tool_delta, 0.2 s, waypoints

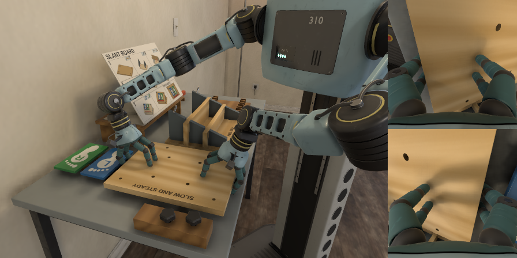R -179 456 719, 37 92 -12, -87 39 30, 81, tips 18 -46 131, 19 51 131, -19 51 130, -19 -46 131. L 77 457 633, -37 92 13, -87 -39 30, 84, tips 19 47 131, 19 -53 131, -19 -53 131, -19 47 131. Base. Camera 499, 0 42 91, 100 0 0

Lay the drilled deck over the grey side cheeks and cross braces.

R501480457500500500446t500522498i500462496m500463497r500535495 L500520457500500500471t500487499i500525499m500525499r500479498 B500500500
